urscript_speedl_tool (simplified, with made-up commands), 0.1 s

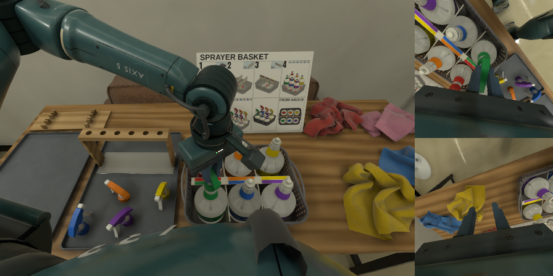R 397 321 128, 1 99 17, -100 0 7, 34. L 8 369 226, 1 100 0, -83 0 -56, 14. Base. Head 15 48. Camera 1377, 0 74 67, 100 0 0

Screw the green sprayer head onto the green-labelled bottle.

right: speedl(in_tool([0.000, 0.000, 0.000, 0.00, 0.00, 0.00]), a=5)
right: rq_move(175)
left: speedl(in_tool([-0.004, 0.003, 0.000, 0.01, -0.01, -2.03]), a=5)
left: rq_move(254)
set_base([0.000, 0.000, 0.00])
set_head([0.00, 0.00])
